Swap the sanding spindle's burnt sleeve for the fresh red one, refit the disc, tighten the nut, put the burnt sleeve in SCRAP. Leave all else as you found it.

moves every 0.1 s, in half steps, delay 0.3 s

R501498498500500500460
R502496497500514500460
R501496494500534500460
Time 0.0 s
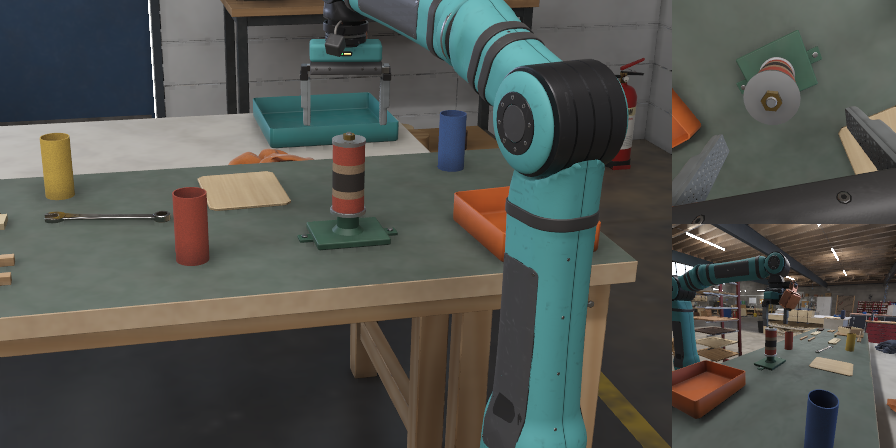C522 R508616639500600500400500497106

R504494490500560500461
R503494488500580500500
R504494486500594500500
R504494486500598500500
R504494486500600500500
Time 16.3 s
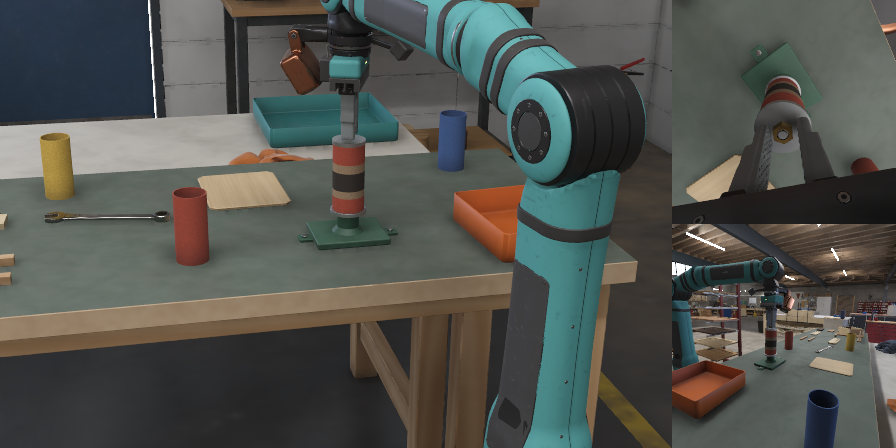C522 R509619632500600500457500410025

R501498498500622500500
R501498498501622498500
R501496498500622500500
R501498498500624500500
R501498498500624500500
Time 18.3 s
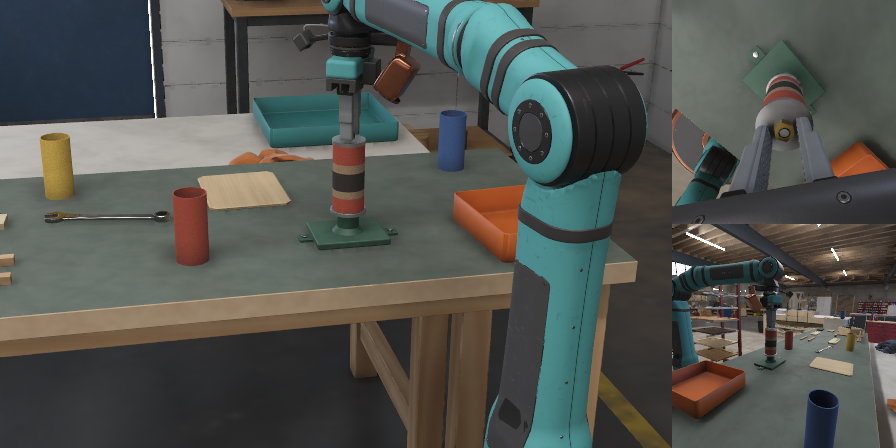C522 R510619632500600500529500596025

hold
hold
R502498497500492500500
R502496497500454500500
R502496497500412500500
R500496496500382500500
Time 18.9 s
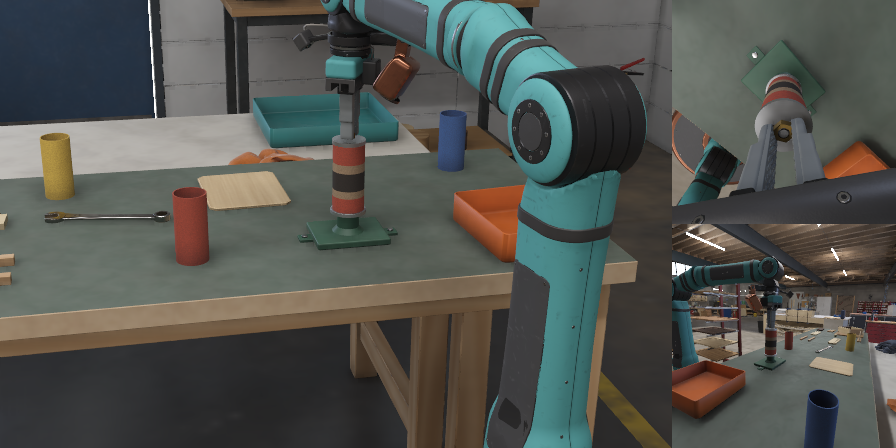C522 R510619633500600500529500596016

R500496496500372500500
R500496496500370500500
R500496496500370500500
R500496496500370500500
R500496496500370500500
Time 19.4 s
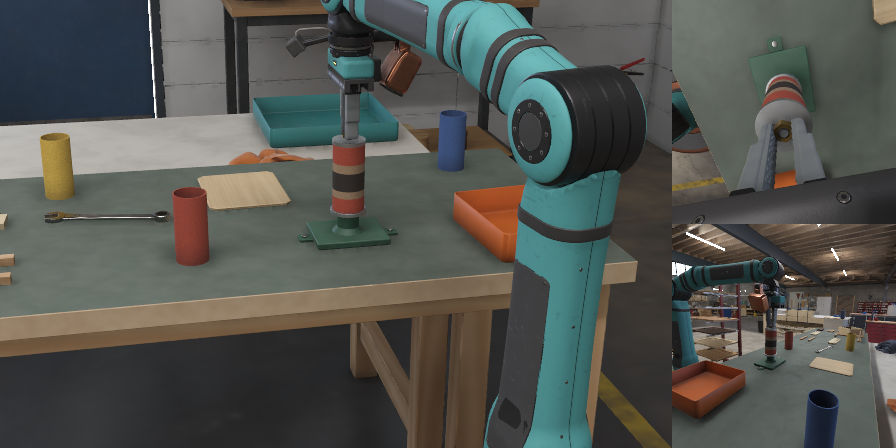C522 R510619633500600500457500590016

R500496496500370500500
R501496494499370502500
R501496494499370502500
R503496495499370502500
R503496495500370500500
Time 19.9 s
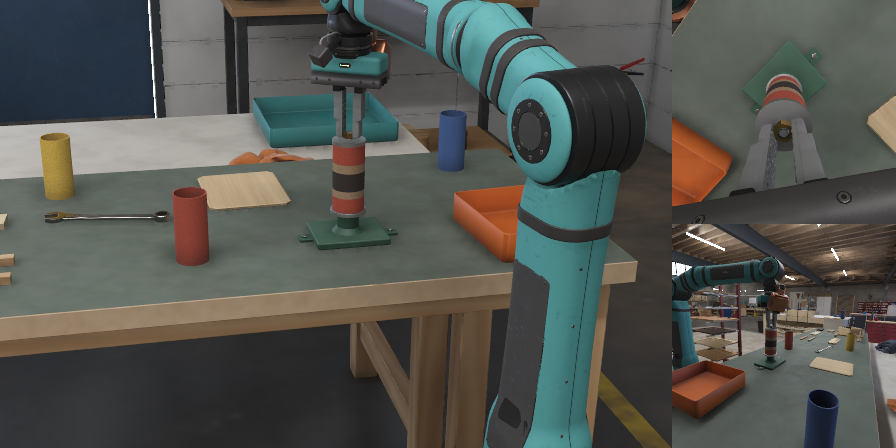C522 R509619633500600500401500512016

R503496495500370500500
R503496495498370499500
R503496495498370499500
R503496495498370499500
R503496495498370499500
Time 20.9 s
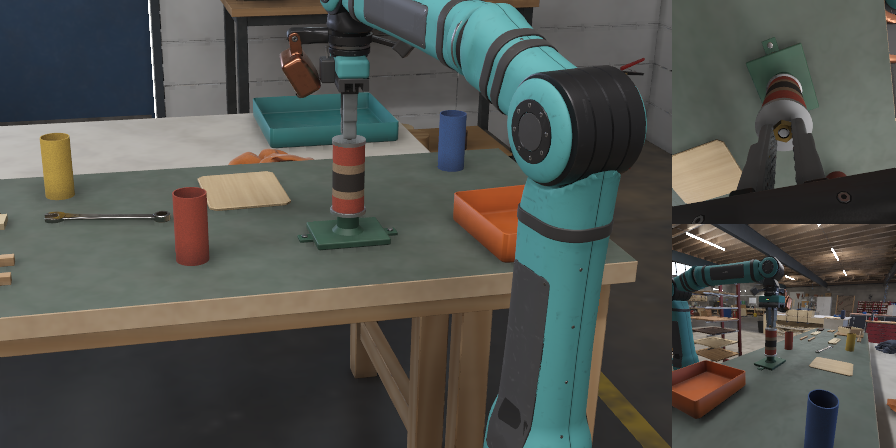C522 R509619633500600500531500405016

R504496498500370500500
R504496498501370498500
R504496498501378498500
R502496497500416500500
R502496497500458500500
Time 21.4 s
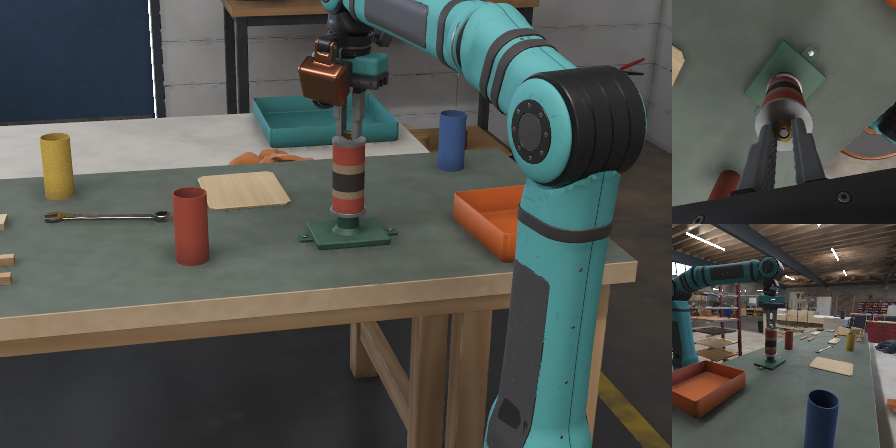C522 R509618633500600500597500476016

hold
hold
hold
R501496498500502500510
R501496498500502500509
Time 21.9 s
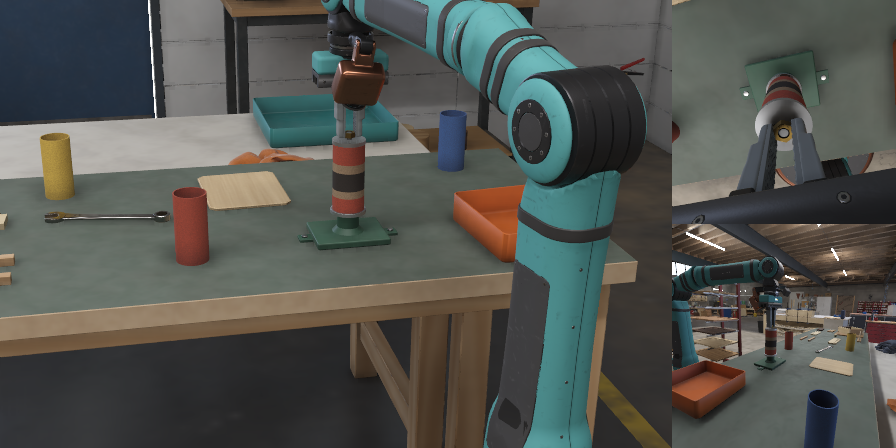C522 R509618633500600500597500524016

hold
hold
R501500498500506500500
R502498497500542500500
R502498497500584500500
R502498497500614500500
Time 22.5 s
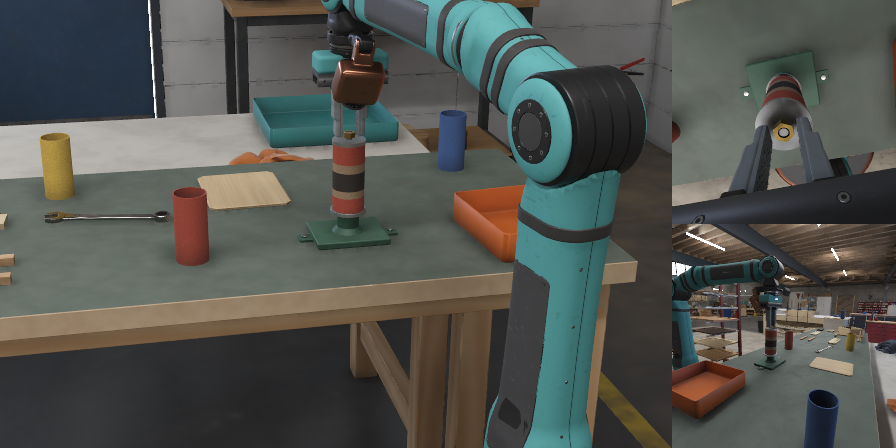C522 R509618633500600500597500523025

R501498498500622500500
R501498498500624500500
R501498498500624500500
R501498498500624500500
R501498498500622500500
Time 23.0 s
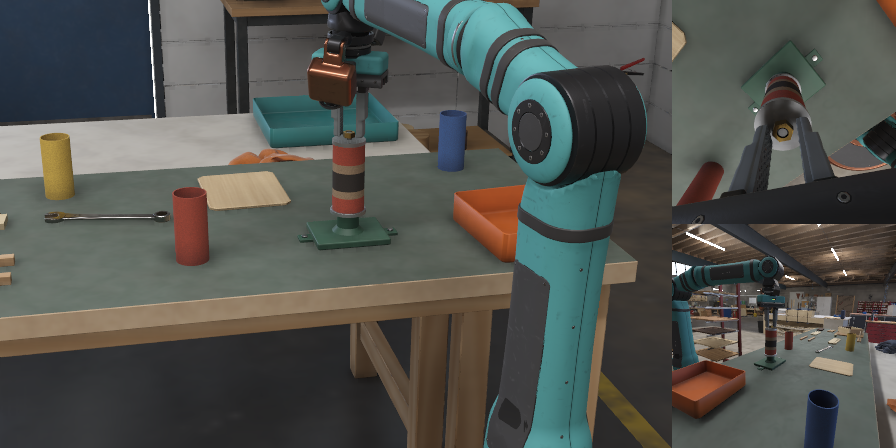C522 R509618632500600500589500455025

R501498498500622500500
R501498498500624500500
R502498497502624501500
R502498497502624501500
R502496497500622500500
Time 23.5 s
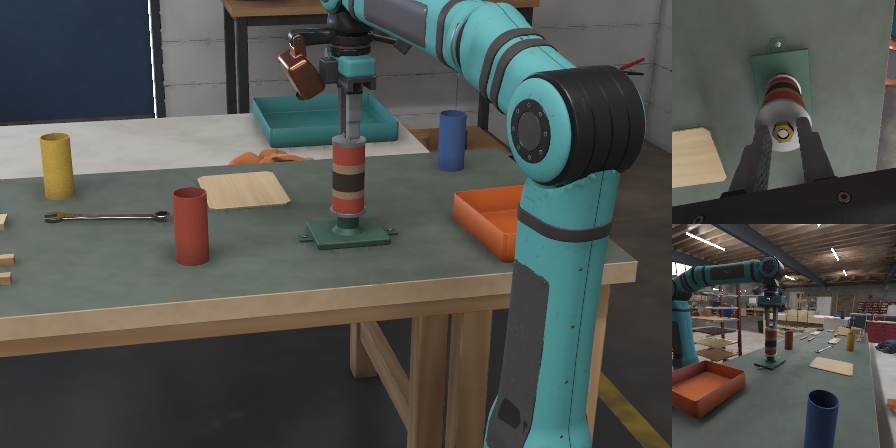C522 R509618633500600499504499400025

R501498498500622500500
R501498498500624500500
R501498498501624498500
R501496498500624500500
R501498498500622500500
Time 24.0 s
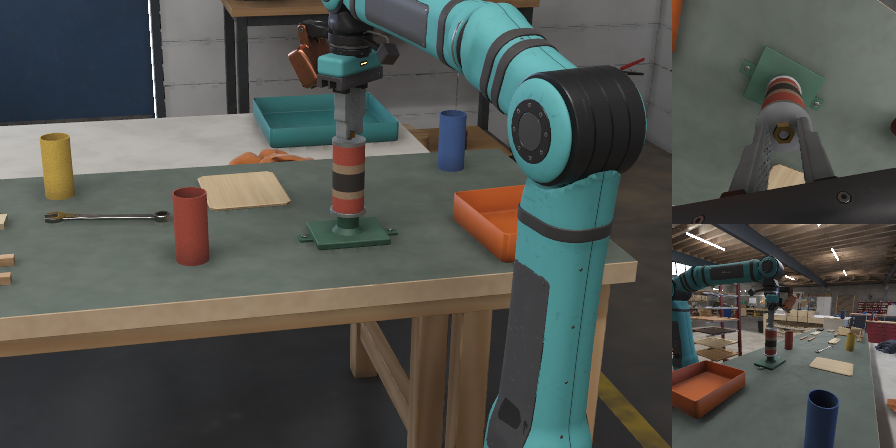C522 R510618633500600500426499432025

R501498498500624500500
R501498498501624498500
R501498498500624500500
R501498498500622500500
R502498497500622500500
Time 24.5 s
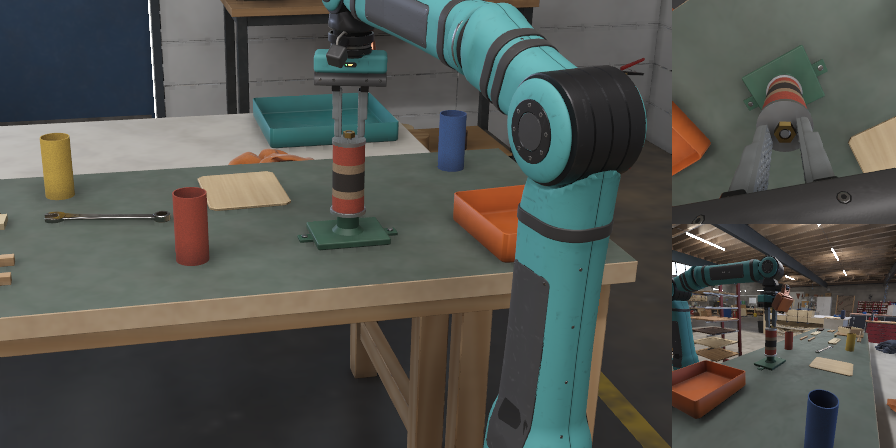C522 R510618633500600500403500523025

R501498498500622500500
R499498497500624500500
R501498498500620500500
R501498498500598500500
R501498498500572500500
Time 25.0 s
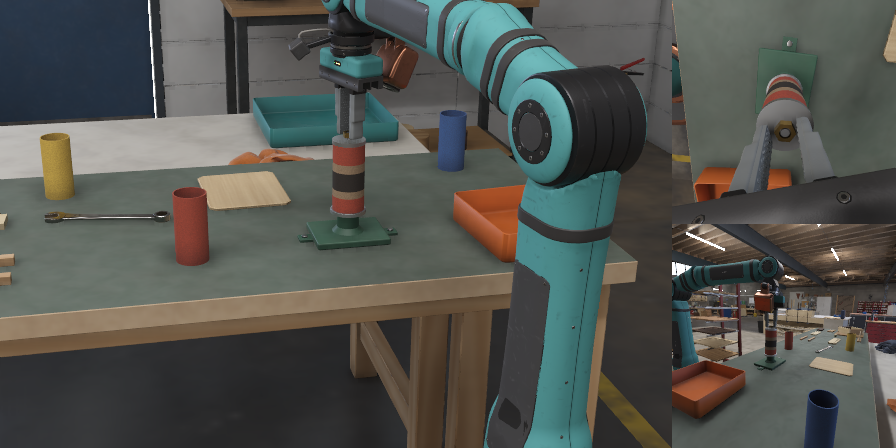C522 R510618633500600500472500596025

R501498498500544500500
R501498498500526500500
R501496498500512500500
hold
hold
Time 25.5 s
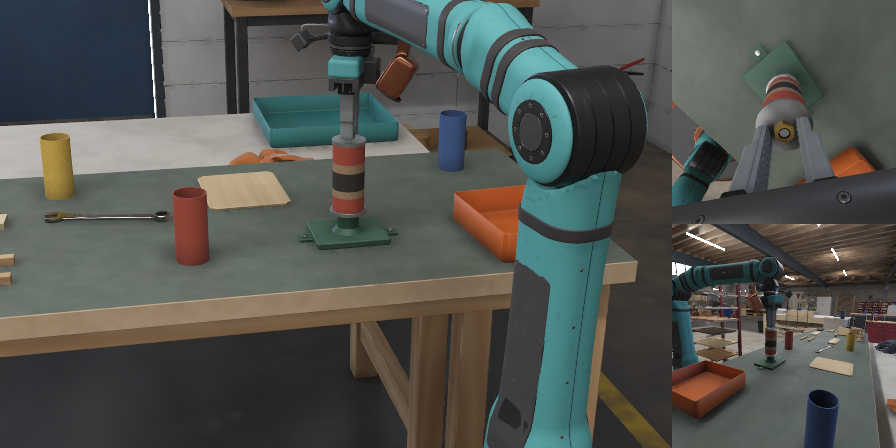C522 R509619633500600500526500597025

R502498497500500500475
hold
hold
hold
R502498497500492500500
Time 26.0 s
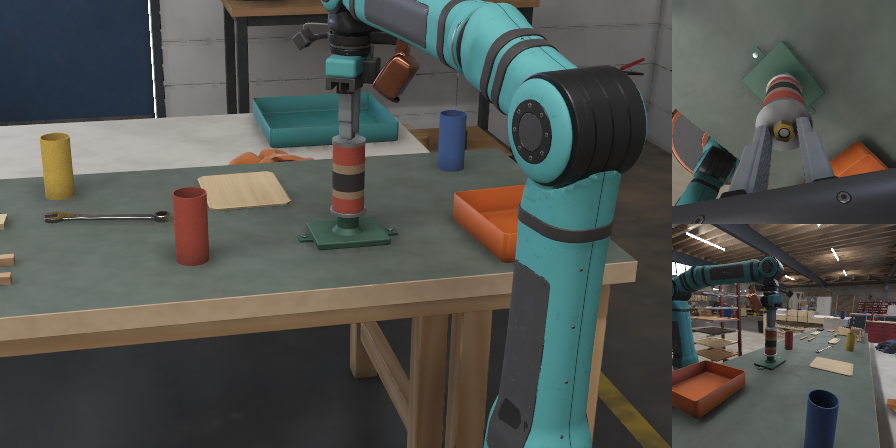C522 R510618633500600500528500596016

R502498497500456500500
R502498497500412500500
R502498497500382500500
R500498496500372500500
R500498496500372500500
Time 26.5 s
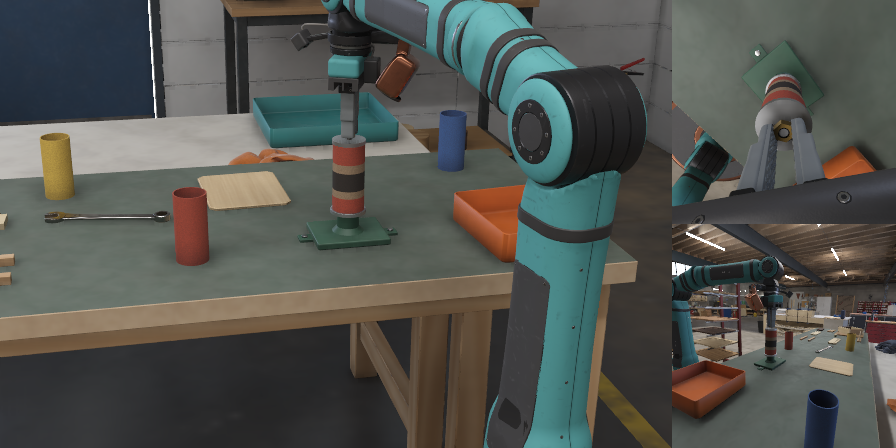C522 R510618633500600500505500600016

R500498496500370500500
R500498496500370500500
R500498496500370500500
R500498496500370500500
R503498495500370500500
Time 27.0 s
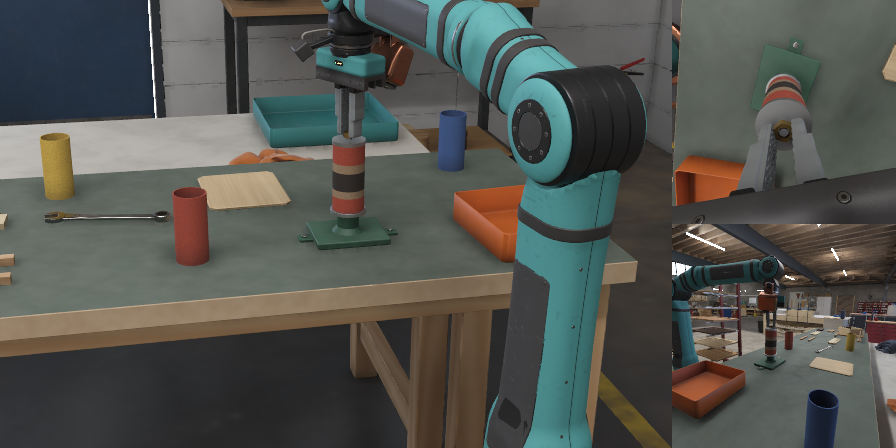C522 R509618633500600500419500559016

R503498495500370500500
R503498495500370500500
R503498495500370500500
R503498495500370500500
R503498495500370500500
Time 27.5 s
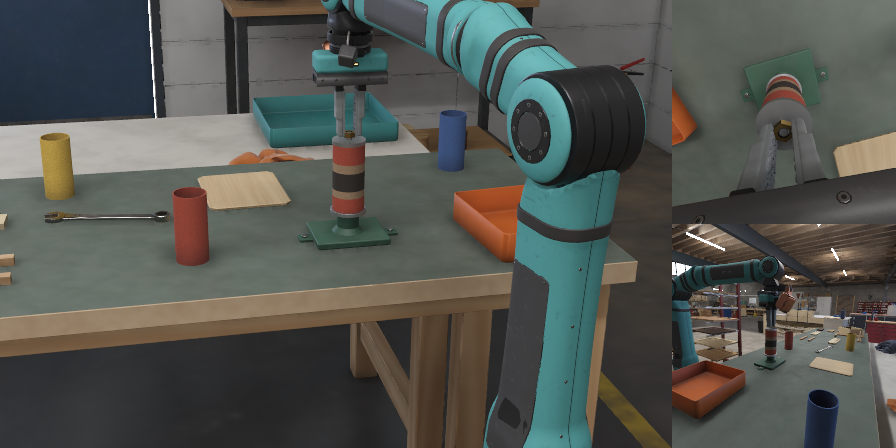C522 R509618633500600500407500463016

R503498495500370500500
R503498495498370499500
R503498495498370499500
R503498495498370499500
R505498496500370500500
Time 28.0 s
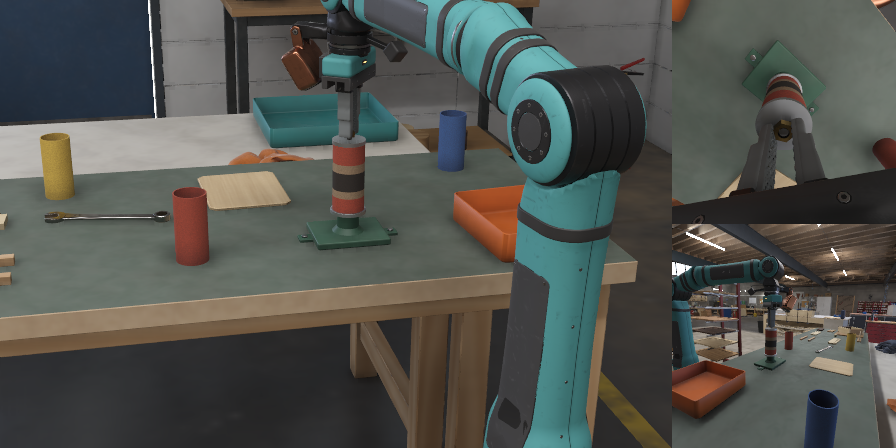C522 R509618633500600500491500400016

R504498498500370500500
R504498498500370500500
R504498498500370500500
R504498498501370498500
R502498497501370498500
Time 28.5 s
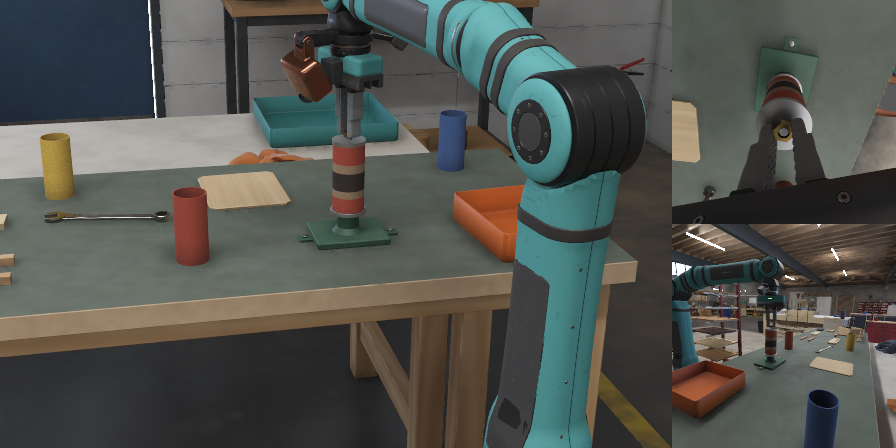C522 R509618633500600500573500432016

R502498497501378498500
R502498497500416500500
R502498497500458500500
hold
hold
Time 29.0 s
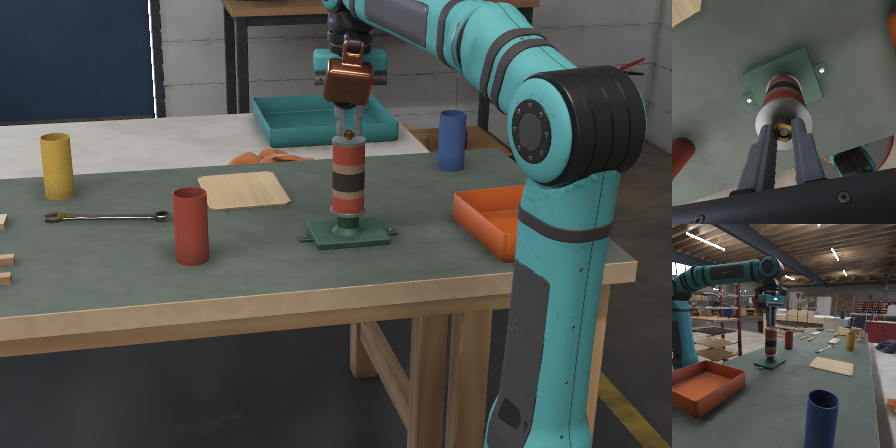C522 R509618633500600500598500518016

hold
R502498497500500500510
R502498497500500500509
hold
hold
R501498498500524500500
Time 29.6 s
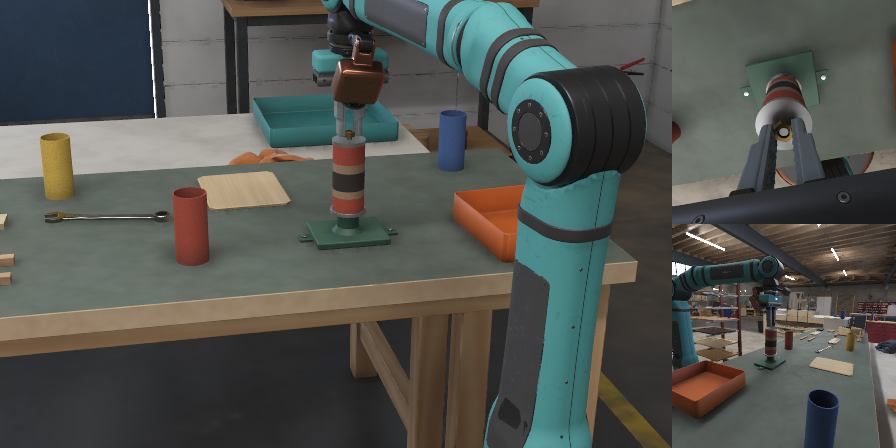C522 R509618632500600500597500523026

R501498498500566500500
R501498498500602500500
R501498498500618500500
R501498498500622500500
R501498498500624500500
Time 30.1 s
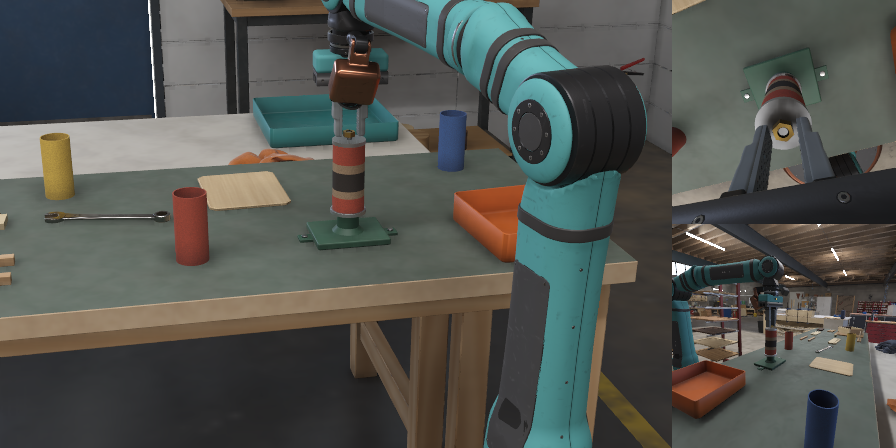C522 R510618632500600500600500500025

R501498498500624500500
R501498498500624500500
R501498498500622500500
R502498497500622500500
R502498497500624500500
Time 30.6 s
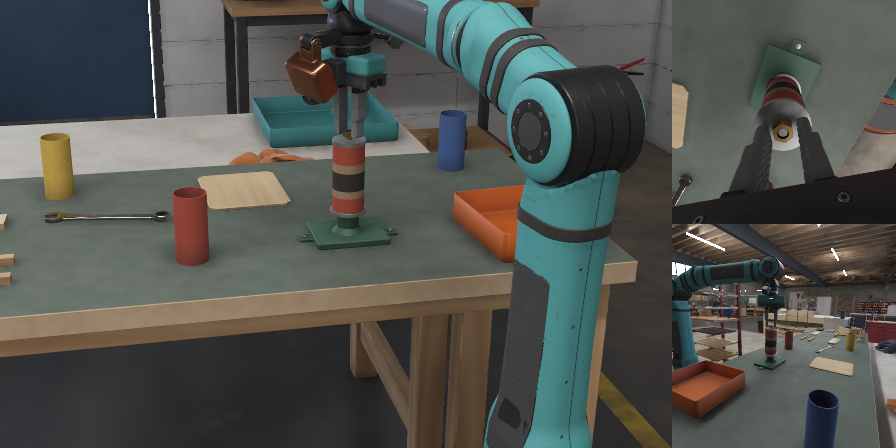C522 R509618632500600500557500418025

R502496497502624501500
R501496498503624499500
R501498498501624498500
R501498498500624500500
R501498498500622500500
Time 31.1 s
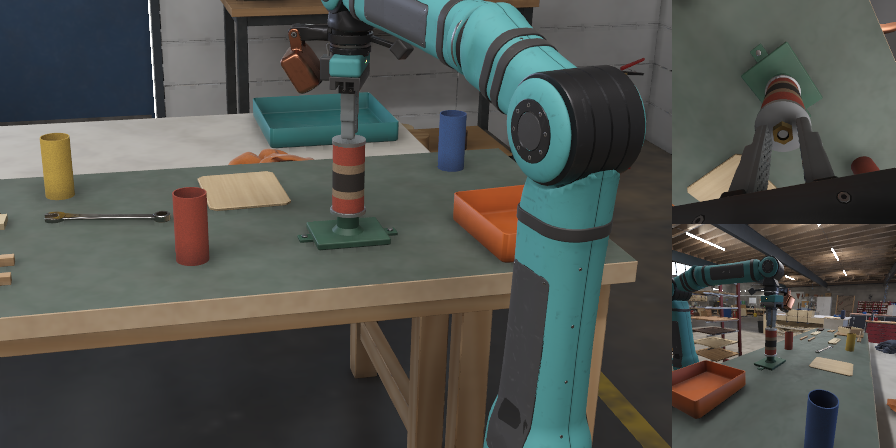C522 R510618632500600500465500406025

R501498498500622500500
R501498498500622500500
R501498498500624500500
R501498498500624500500
R501498498501624498500
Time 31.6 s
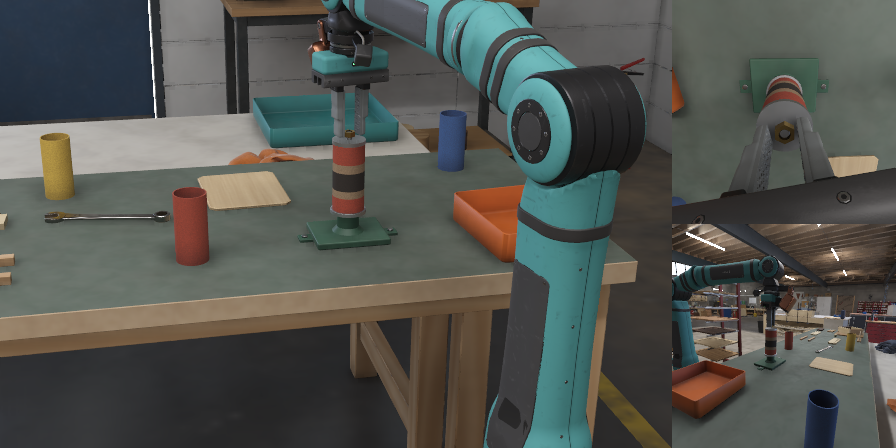C522 R510618632500600499403500475025

R501498498501624498500
R501498498500622500500
R502498497500622500500
R501498498500622500500
R499496497500624500500
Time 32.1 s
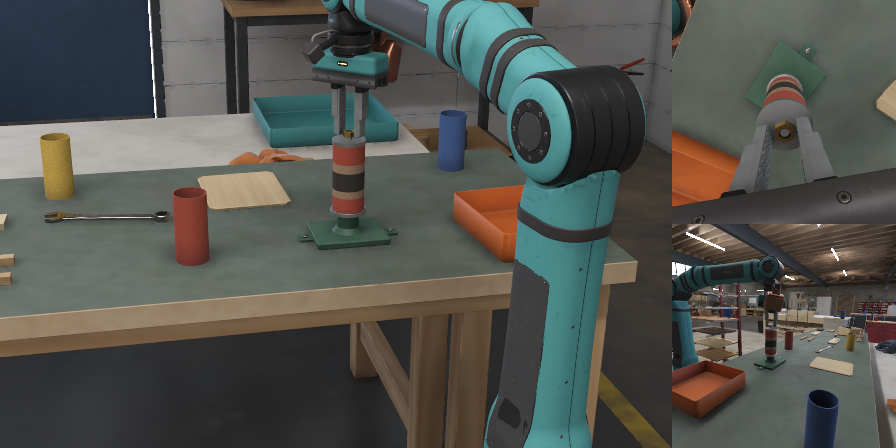C522 R510618633500600500431500573025

R499496497500610500500
R501498498500586500500
R501498498500558500500
R501498498500536500500
R502498497500518500500
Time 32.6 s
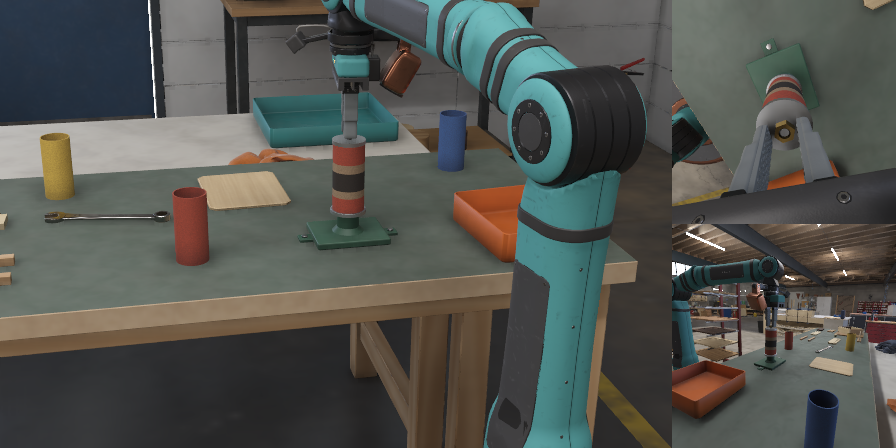C522 R509618632500600500507500600025

R502498497500508500500
hold
hold
R501498498500500500475
hold
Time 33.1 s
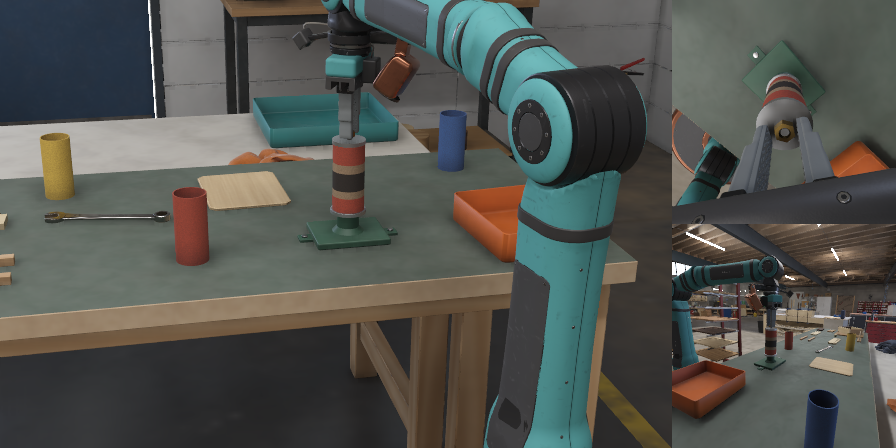C522 R510618632500600500529500596025

hold
hold
R501498498500476500500
R501498498500434500500
R501498498500398500500
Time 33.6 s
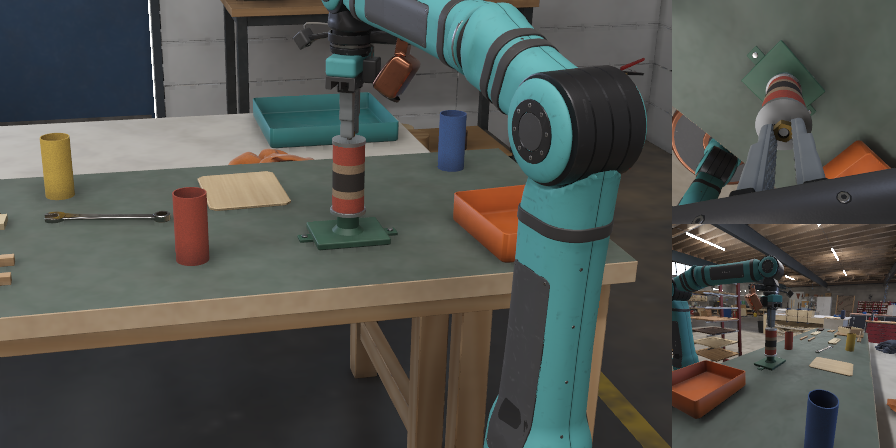C522 R510618633500600500529500596016

R500498496500380500500
R500498496500376500500
R500498496500374500500
R500498496500374500500
R500498496500376500500
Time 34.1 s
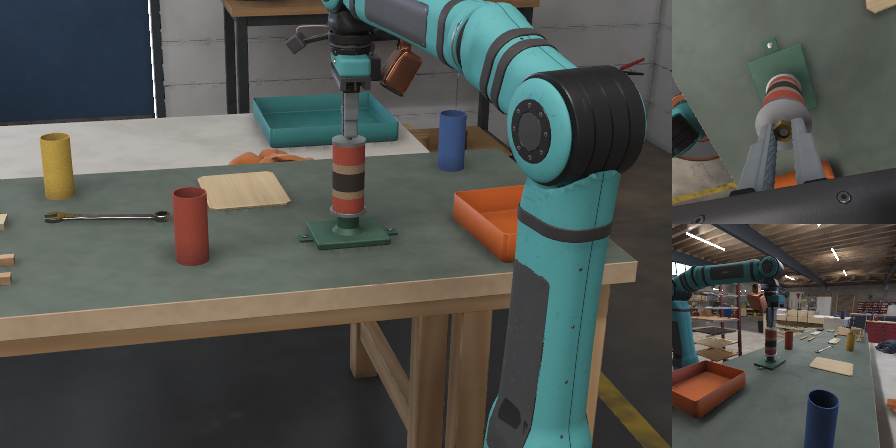C522 R510618633500600500468500595016

R500498496500376500500
R500498496500376500500
R501498494500374500500
R503498495500374500500
R503498495500376500500
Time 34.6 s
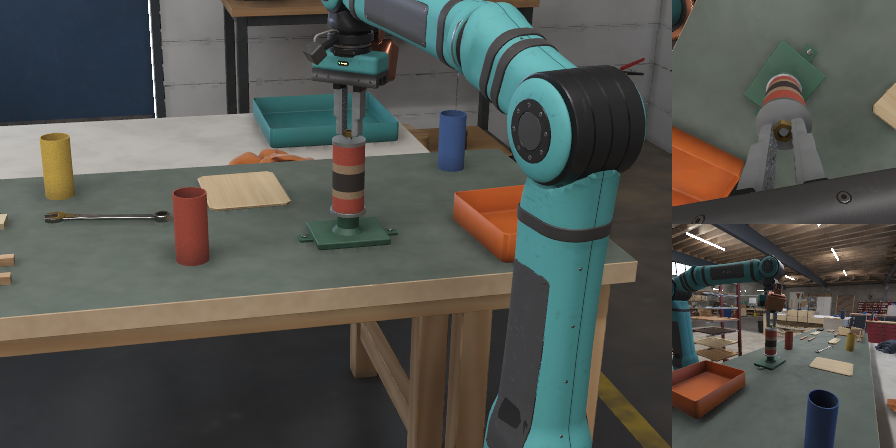C522 R509618633500600500401500517016

R503498495500376500500
R503498495500376500500
R503498495500374500500
R503498495500376500500
R503498495498376499500
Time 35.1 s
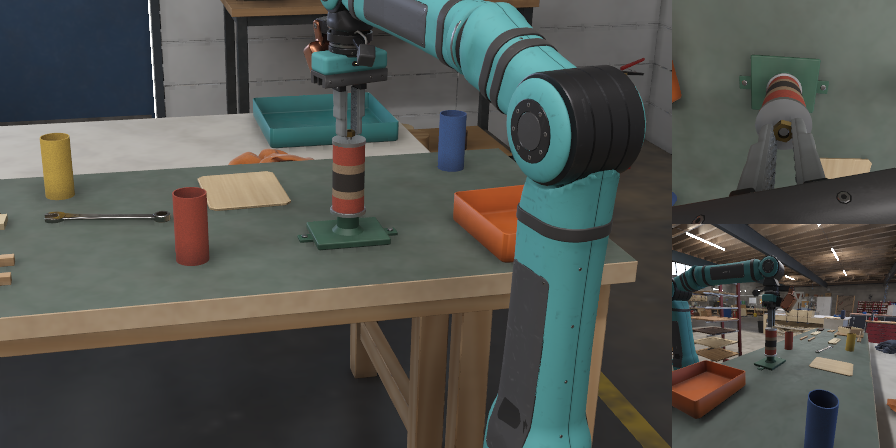C522 R509618633500600500424500435016

R503498495498376499500
R505498496498374499500
R505498496498374499500
R504498498498376499500
R504498498500376500500
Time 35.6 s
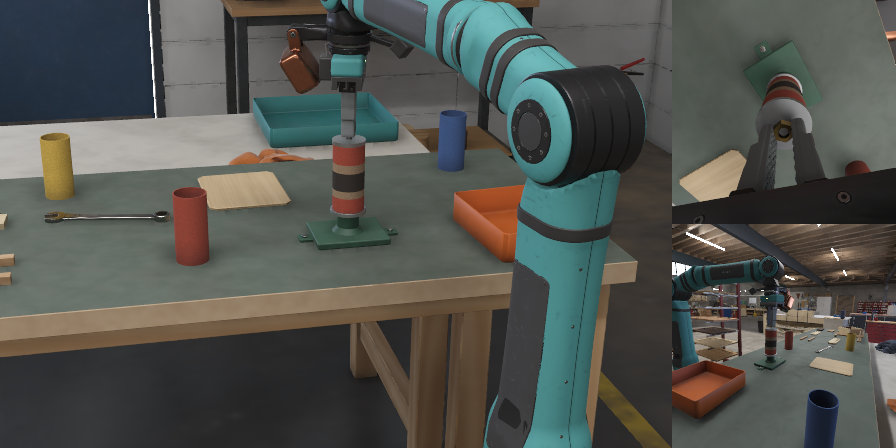C522 R509618633500600500511500401016

R504498498500376500500
R504492498500398500500
R504482498499440497500
R502480497
R501484498
